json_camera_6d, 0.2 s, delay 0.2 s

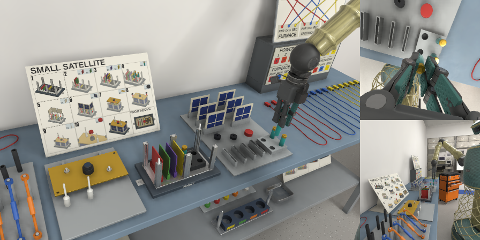R 355 -2 1039, -10 81 58, 88 -20 44, 14. Camera 1518, 9 -81 -57
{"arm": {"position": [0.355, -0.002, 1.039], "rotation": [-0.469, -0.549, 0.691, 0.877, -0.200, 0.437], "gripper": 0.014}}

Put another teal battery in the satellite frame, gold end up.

{"arm": {"position": [0.301, -0.033, 0.985], "rotation": [-0.433, -0.556, 0.710, 0.896, -0.184, 0.403], "gripper": 0.000}}
